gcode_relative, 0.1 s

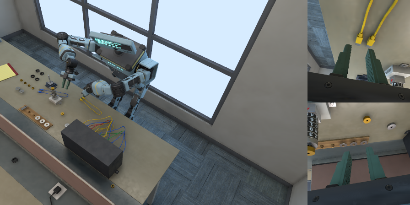R 507 -249 194, 62 14 -77, -21 98 0, 27. L 384 -153 71, -4 -50 -86, 100 -7 0, 27. Base. Camera 1344 992 1568, -62 -30 -72, -55 83 12

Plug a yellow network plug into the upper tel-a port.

T2 G91 G1 X-0.1 Y-4.3 Z-4.8 A-2.0 B0.2 C0.2 S26.8
